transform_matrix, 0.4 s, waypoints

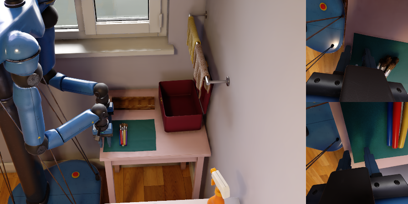R 318 -51 24, 5 0 -100, 100 1 5, 32. L 318 106 24, 5 0 -100, 100 0 5, 29. Base. Camera 495 -1392 1468, 4 75 -66, 100 -5 0
right matrix: -0.010 0.999 0.050 0.318 1.000 0.010 -0.002 -0.051 -0.002 0.050 -0.999 0.024; gripper: 0.032
left matrix: -0.003 0.999 0.051 0.318 1.000 0.003 -0.003 0.106 -0.003 0.051 -0.999 0.024; gripper: 0.029
base: 0.000 0.000 0.000

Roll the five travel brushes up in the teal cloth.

right matrix: -0.008 0.999 0.050 0.318 1.000 0.008 -0.001 -0.051 -0.002 0.050 -0.999 0.021; gripper: 0.029
left matrix: -0.003 0.999 0.050 0.318 1.000 0.003 -0.007 0.106 -0.008 0.050 -0.999 0.021
